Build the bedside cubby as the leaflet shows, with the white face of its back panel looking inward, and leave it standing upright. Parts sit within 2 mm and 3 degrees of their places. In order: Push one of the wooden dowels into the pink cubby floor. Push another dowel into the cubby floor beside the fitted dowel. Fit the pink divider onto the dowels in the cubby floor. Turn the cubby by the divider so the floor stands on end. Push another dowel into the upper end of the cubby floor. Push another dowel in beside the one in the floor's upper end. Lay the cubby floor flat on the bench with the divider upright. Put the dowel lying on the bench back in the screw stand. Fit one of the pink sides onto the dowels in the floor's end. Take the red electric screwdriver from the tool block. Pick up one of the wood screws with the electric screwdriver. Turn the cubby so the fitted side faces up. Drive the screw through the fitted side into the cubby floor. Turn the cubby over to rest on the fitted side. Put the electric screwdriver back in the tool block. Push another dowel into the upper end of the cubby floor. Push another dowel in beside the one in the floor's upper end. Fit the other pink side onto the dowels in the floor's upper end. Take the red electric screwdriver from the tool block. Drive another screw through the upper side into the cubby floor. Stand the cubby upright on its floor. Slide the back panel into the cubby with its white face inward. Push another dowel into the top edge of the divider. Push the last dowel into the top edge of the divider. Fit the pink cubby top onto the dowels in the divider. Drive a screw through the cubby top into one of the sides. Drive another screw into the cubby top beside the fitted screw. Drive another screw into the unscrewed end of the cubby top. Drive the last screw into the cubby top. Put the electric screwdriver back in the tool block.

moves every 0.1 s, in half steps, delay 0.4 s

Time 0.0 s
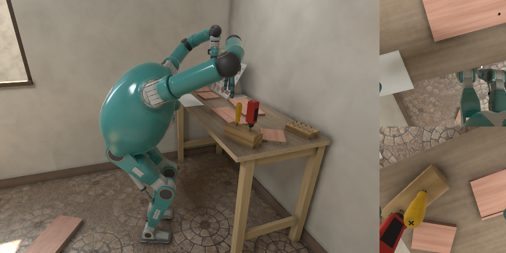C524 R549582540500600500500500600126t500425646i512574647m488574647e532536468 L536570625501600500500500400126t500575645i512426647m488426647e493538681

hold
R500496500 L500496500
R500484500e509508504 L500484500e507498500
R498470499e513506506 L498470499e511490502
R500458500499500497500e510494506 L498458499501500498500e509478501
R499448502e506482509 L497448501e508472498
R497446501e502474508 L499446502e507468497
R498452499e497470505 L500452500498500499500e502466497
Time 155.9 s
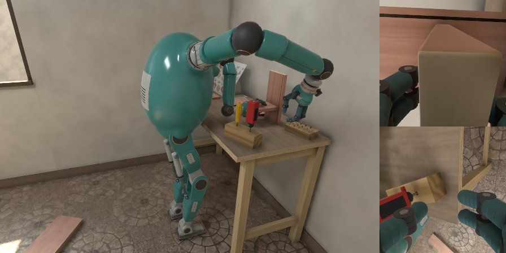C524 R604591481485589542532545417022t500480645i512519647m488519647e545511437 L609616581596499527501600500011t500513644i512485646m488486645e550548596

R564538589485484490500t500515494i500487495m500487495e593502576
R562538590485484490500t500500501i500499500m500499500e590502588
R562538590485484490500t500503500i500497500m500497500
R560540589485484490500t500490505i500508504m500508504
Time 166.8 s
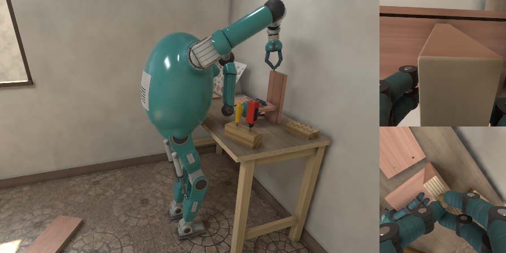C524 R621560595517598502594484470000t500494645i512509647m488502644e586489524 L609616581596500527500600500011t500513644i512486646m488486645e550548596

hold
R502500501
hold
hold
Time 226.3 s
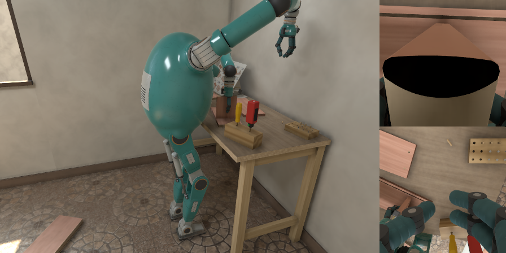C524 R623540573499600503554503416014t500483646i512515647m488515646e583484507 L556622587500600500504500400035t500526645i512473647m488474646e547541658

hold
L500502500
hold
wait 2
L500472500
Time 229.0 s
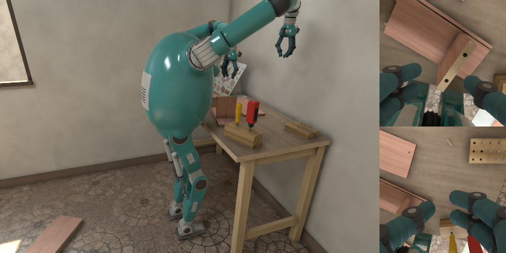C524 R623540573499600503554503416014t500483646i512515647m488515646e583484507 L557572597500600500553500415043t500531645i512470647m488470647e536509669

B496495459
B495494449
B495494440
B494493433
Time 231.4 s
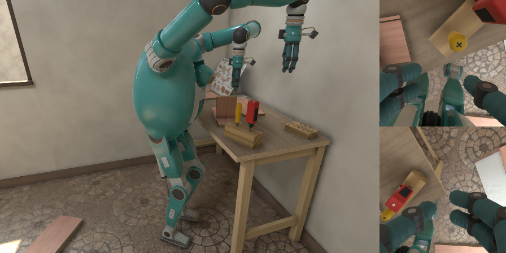C524 R589540472501600503486503401014t500483646i512515647m488515646e516484449 L554572534500600500485500401043t500531645i512470647m488470647e585509602

L558536526503464501500
L577550538503452501500
L587554541502446499500
L589558542502444499500
L589558542502444499500
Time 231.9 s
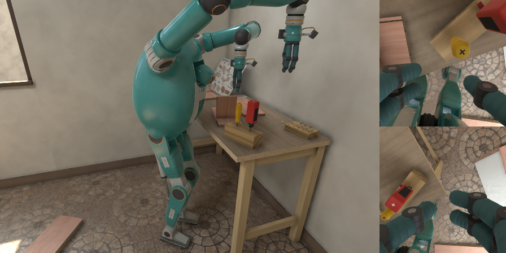C524 R589540472501600503486503401014t500483646i512515647m488515646e516484449 L561576536499600501498501400043t500531645i512470647m488470647e586512607

L589558542502444499500
L589556542502444499500
L588556545502444499500
L588556543502444499500
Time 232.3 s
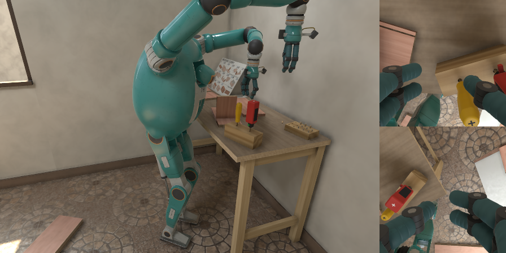C524 R589540472501600503486503401014t500483646i512515647m488515646e516484449 L580588545498600501539502408043t500531645i512470647m488470647e586519619

L588558543501444497500e497524516
L590558544501444497500e500524511
L588556545501444497500
L586558546501444497500
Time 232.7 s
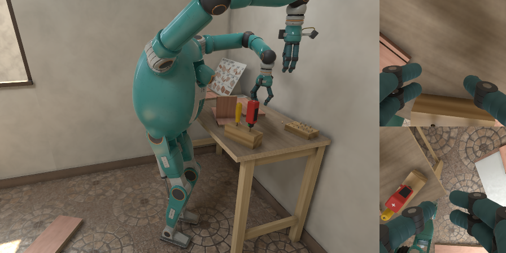C524 R589540472501600503486503401014t500483646i512515647m488515646e516484449 L600601555497600502574504433043t500531645i512470647m488470647e586526625

L588554543499446496500
L583554543499448496500
L573550538501452496500
L565542532501458496500
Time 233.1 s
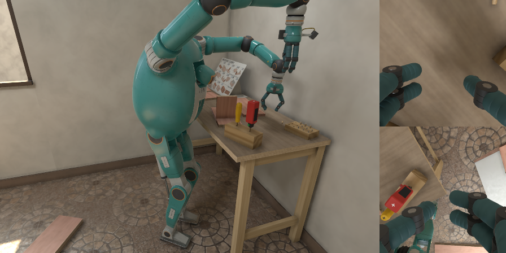C524 R589540472501600503486503401014t500483646i512515647m488515646e516484448 L622615566497600501597503475043t500531645i512470647m488470647e586532626

L549532525501468496500
L535522520501476496500
L519510510
L507504502
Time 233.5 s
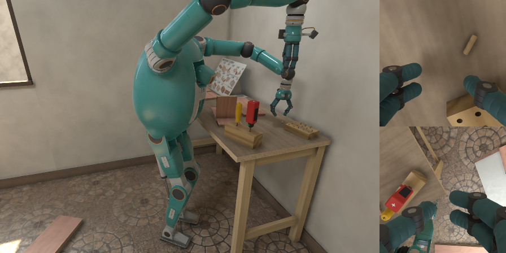C524 R589540472501600503486503401014t500483646i512515647m488515646e516484448 L637625574499600500600501510043t500531645i512470647m488470647e586540623

L500500500500500500500
L500500500
L500500500
hold
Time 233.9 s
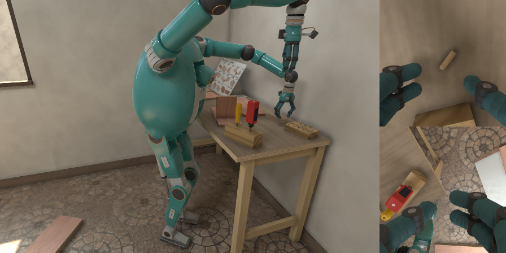C524 R589540472501600503486503401014t500483646i512515647m488515646e516484448 L641628576500600500599500517043t500531645i512470647m488470647e586543621

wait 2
Lt500503501i500498501m500498501
Lt500513504i500487503m500487503
Lt500529504i500472503m500472503
Lt500534501i500464500m500464500
Lt500529497i500468497m500469497
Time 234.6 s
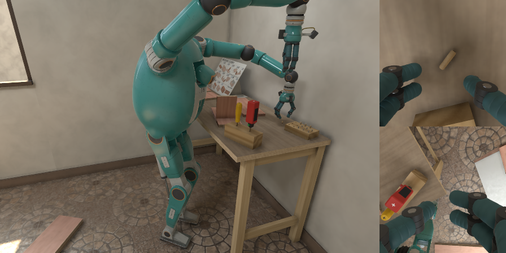C524 R589540472501600503486503401014t500483646i512515647m488515646e516484448 L641628576500600500598500517044t500531646i512470647m488470647e586543621

Lt500519495i500481496m500481496
hold
hold
hold
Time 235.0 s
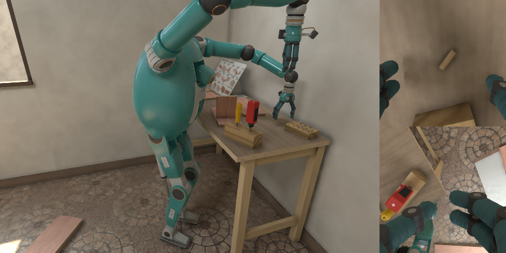C524 R589540472501600503486503401014t500483646i512515647m488515646e516484448 L641628576500600500598500517114t500566649i512434649m488434649e586543621

L500502500t500489500i500508500m500508500
Lt500487500i500512500m500512500
L500504500t500488500i500512500m500511500
Lt500492500i500511500m500511500
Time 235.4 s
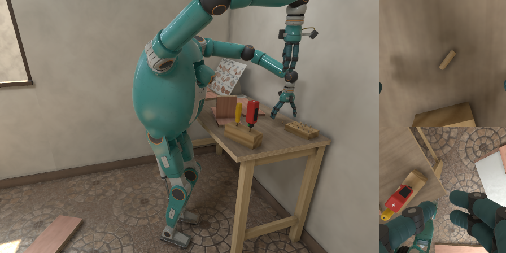C524 R589540472501600503486503401014t500483646i512515647m488515646e516484448 L641628576500600500598500517126t500575645i512426646m488426647e586543621

L500504500t500494500i500511500m500511500
Lt500495500i500511500m500511500
L500504500t500495500i500511500m500511500
Lt500494500i500511496m500511497
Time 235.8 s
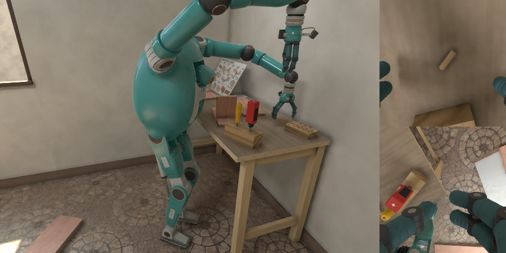C524 R589540472501600503486503401014t500483646i512515647m488515646e516484448 L641628576500600500598500517103t500561646i512440647m488440647e586543620

L500504500t500492500i500511492m500511493
Lt500492500i500513486m500512487
L499502498t500491497i500512488m500512487
L499502498t500491493i500511492m500511491
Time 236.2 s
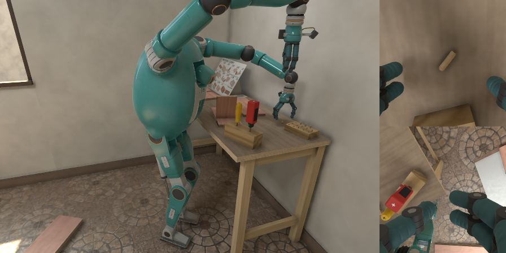C524 R589540472501600503486503401014t500483646i512515647m488515646e516484448 L641629576500600500598500517083t500554646i512454646m488454646e586544620

L500502500t500491490i500510497m500510496
L500504500t500488487i500509499m500509499
Lt500489490m500506499
L500502500t500492494i500506500m500506500
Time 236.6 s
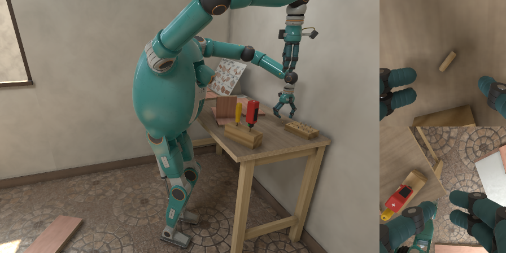C524 R589540472501600503486503401014t500483646i512515647m488515646e516484448 L641629576500600500598500517056t500543643i512470632m488470632e586544620

Lt500494498i500505500m500506500
L500502500t500495500
L500502500t500495500
L500504500t500493500
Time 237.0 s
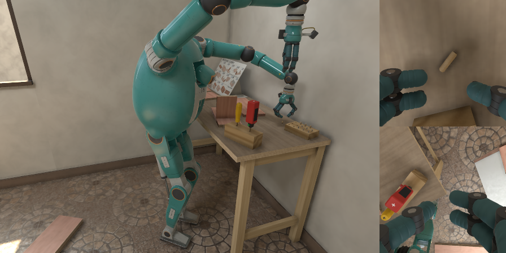C524 R589540472501600503486503401014t500483646i512515647m488515646e516484448 L641630576500600500598500517032t500529630i512480631m488479631e586545620

hold
L500502500t500495500
Lt500498498i500503498m500503498
L500502500t500498500i500501500m500500499
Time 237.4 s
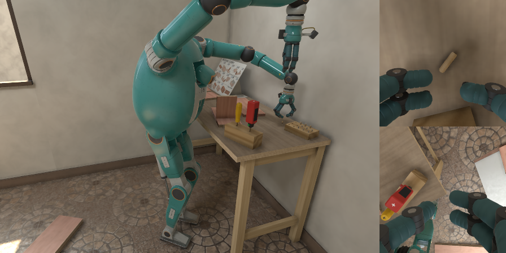C524 R589540472501600503486503401014t500483646i512515647m488515646e516484448 L641631576500600500598500517023t500523630i512483631m488483631e586545620

Lm500499500
L500502500i500499501
Li500499500
L500502500
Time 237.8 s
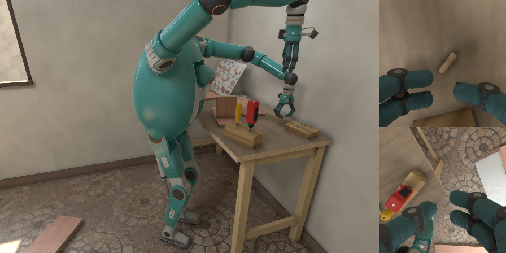C524 R589540472501600503486503401014t500483646i512515647m488515646e516484448 L641631576500600500598500517017t500519629i512484630m488484630e586545619

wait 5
L501518497
L502534493500502500500
L502536493
L502528495
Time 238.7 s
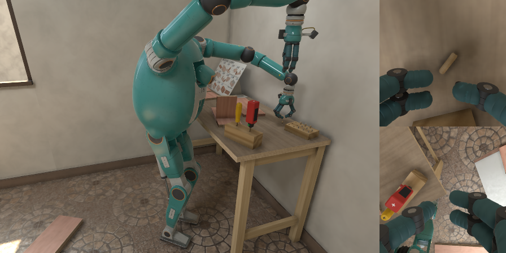C524 R589540472501600503486503401014t500483646i512515647m488515646e516484448 L641631576500600500598500517018t500518630i512483631m488483630e586545619

hold
L499504498
L500500500
hold
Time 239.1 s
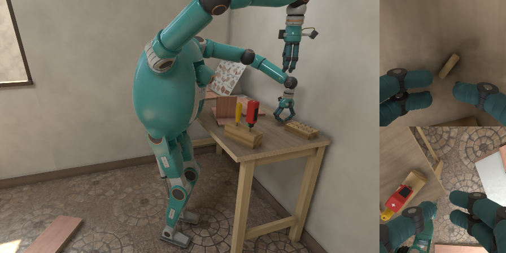C524 R589540472501600503486503401014t500483646i512515647m488515646e516484448 L641638575500600500599500517018t500518630i512483631m488483630e586550616

hold
L501504502
L501512502499502498500
L501516502
L498516501500502500500
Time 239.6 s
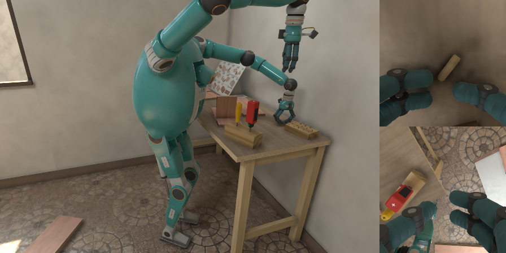C524 R589540472501600503486503401014t500483646i512515647m488515646e516484448 L641639574500600500599500516018t500518630i512483631m488483630e586551615

L500514500
Lt500501500
L498508501
L498506501t500501501i500500501m500500501
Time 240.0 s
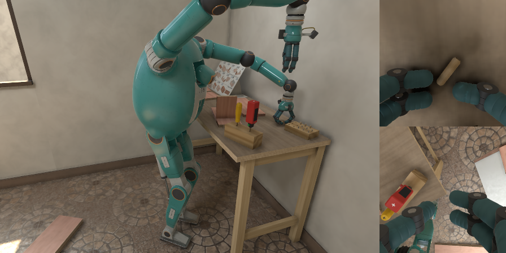C524 R589540472501600503486503401014t500483646i512515647m488515646e516484449 L641641575501600500599499516017t500518629i512483630m488483630e586552615

L500504500
Li500500502m500500502
hold
hold
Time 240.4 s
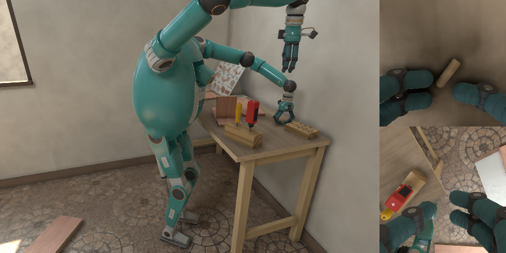C524 R589540472501600503486503401014t500483646i512515647m488515646e516484449 L641641575501600500599500515018t500518629i512483630m488483630e586552615

Lt500501501i500499501
Lt500495500i500505500m500505500
L500504500
L500502500i500505500m500505500
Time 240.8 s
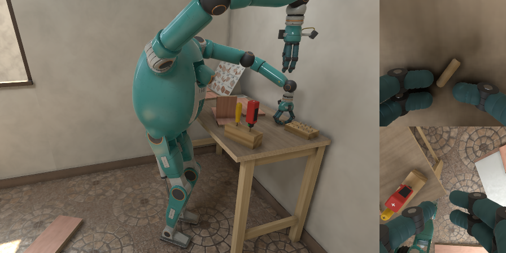C524 R589540472501600503486503401014t500483646i512515647m488515646e516484448 L641641575500600500599500515017t500518629i512484630m488483630e586552615

Lt500497500i500505500m500505500
Lt500497500i500505500m500504500
Lt500497500m500504500
Lt500496500i500505500m500504500
Lt500496500m500504500
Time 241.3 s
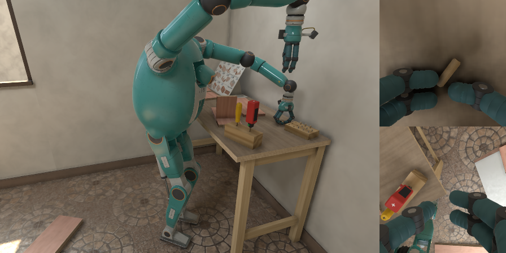C524 R589540472501600503486503401014t500483646i512515647m488515646e516484448 L641641575500600500599500515007t500513629i512489630m488489630e586552615

Lt500501500i500500499m500499500
L498504501t500499498i500501498m500500499
hold
L500502500t500498499i500502500m500501500
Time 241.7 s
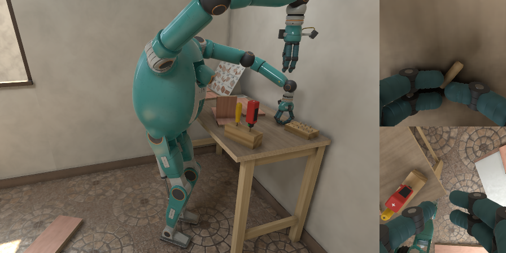C524 R589540472501600503486503401014t500483646i512515647m488515646e516484448 L641641575501600500599499515000t500510629i512493631m488494630e586552615

hold
L500502500
Lm500501500
Lt500498499i500503499
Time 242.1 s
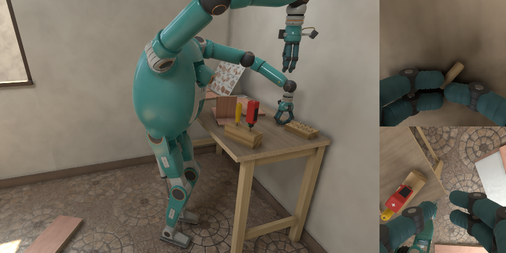C524 R589540472501600503486503401014t500483646i512515647m488515646e516484448 L641641575500600500599500515000t500510628i512493630m488494629e586552615

hold
hold
L500496500
L500488500
L502482499
